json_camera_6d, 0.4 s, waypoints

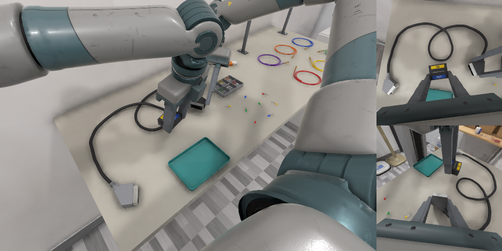R 36 -86 631, -22 96 16, -94 -26 23, 49. L -36 -14 525, -20 56 81, 56 -61 56, 54. Camera 448, 0 -68 -73
{"right": {"position": [0.036, -0.086, 0.631], "rotation": [-0.265, 0.093, -0.960, -0.938, -0.256, 0.234], "gripper": 0.049}, "left": {"position": [-0.036, -0.014, 0.525], "rotation": [-0.801, -0.566, 0.194, 0.565, -0.609, 0.557], "gripper": 0.054}}

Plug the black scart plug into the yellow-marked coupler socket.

{"right": {"position": [0.036, -0.086, 0.631], "rotation": [-0.264, 0.093, -0.960, -0.938, -0.255, 0.233], "gripper": 0.039}, "left": {"position": [-0.020, -0.021, 0.532], "rotation": [-0.276, -0.849, 0.450, 0.959, -0.212, 0.189], "gripper": 0.044}}
